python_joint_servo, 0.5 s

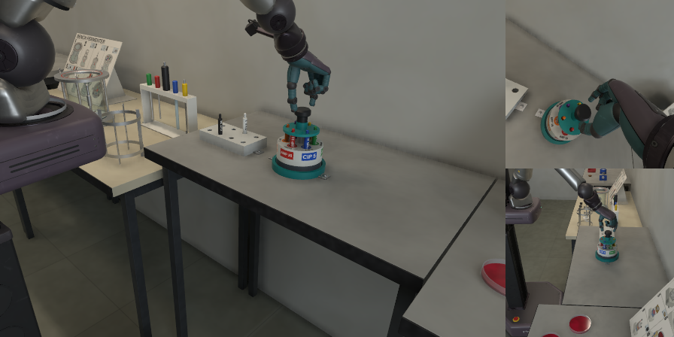R joints 45 35 16 98 21 12 -42, 565 -255 169, 3 -1 -100, 98 -21 3, 31, tips 14 15 124, 15 78 126, 6 44 74, -10 40 66, -22 39 59. Torso joints 753. Base. Camera -222 -680 422, 73 53 -43, 59 -80 2
arm.servo_j([0.785, 0.608, 0.287, 1.719, 0.372, 0.207, -0.725])
arm.gripper.move(0.031)
arm.move_thumb(0.014, 0.015, 0.124)
arm.move_index(0.015, 0.078, 0.126)
arm.move_middle(0.006, 0.044, 0.074)
arm.move_ring(-0.010, 0.040, 0.066)
arm.move_little(-0.022, 0.039, 0.059)
torso.move(0.753)
base.move(0.000, 0.000, 0.000)

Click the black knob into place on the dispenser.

arm.servo_j([0.801, 0.643, 0.309, 1.725, 0.371, 0.169, -0.742])
arm.gripper.move(0.024)
arm.move_thumb(0.014, 0.020, 0.124)
arm.move_index(0.015, 0.072, 0.126)
arm.move_middle(0.007, 0.044, 0.073)
arm.move_little(-0.021, 0.039, 0.059)
